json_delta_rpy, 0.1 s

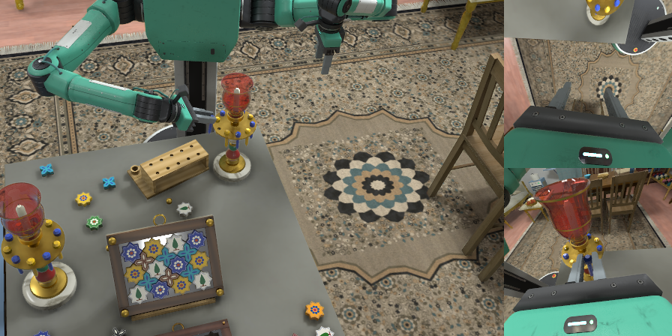R 539 78 1096, -34 83 -45, 92 38 1, 16. L 457 401 1260, 1 0 -100, -99 -14 -1, 65. Base. Camera 1793 105 2298, -66 6 -75, 1 100 7

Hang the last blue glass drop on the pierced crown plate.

{"right": {"position": {"x": -5.8, "y": 3.9, "z": 3.8}, "rotation": {"roll": 2.0, "pitch": 0.7, "yaw": 1.6}, "grip": 0.00}}
